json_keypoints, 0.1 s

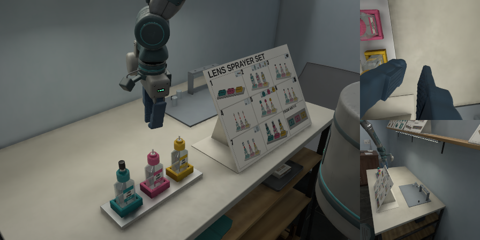R 543 269 158, 17 -7 -98, 92 -36 18, 21. Base. Camera 3 714 532, 61 -63 -48, -72 -70 -1
{"arm": {"points": [523.2, 276.9, 276.4, 524.3, 276.4, 154.7, 561.8, 261.6, 162.0]}, "base": [0.0, 0.0, 0.000]}

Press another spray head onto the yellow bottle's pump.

{"arm": {"points": [552.3, 217.6, 267.7, 553.8, 215.5, 146.0, 590.5, 199.2, 153.6]}, "base": [0.2, 0.0, 0.000]}
